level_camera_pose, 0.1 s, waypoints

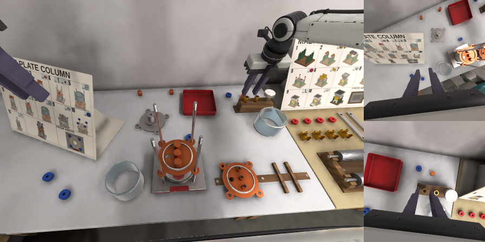R 279 410 489, -1 99 17, 100 0 7, 34. L -302 202 237, 3 99 14, 98 0 -18, 29. Base. Head -4 51. Camera 522, 0 78 63, 100 0 0
R570603372499599517600500507034 L425551309503599514598500482029 B500500500 E500500

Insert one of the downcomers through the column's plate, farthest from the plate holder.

R570607373499598517600500507034 L424551309503599514598500480029 E502499
